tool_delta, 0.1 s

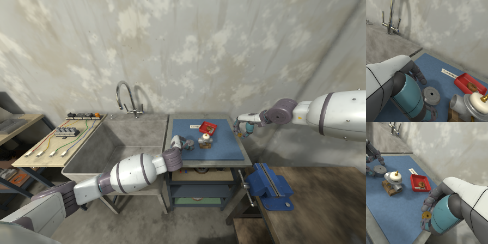R 334 495 508, -1 100 0, -41 0 91, 17, tips 22 40 153, 34 76 154, 9 79 154. L 32 603 533, 62 63 46, 60 0 -80, 44, tips 21 -14 153, 22 -102 155, 9 -54 93. Camera 654, 0 62 78, 100 0 0

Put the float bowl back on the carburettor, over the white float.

R500500500500500500485t501510497i500497499m499494498 L498501515500500500501t500500500i500500500m500500500
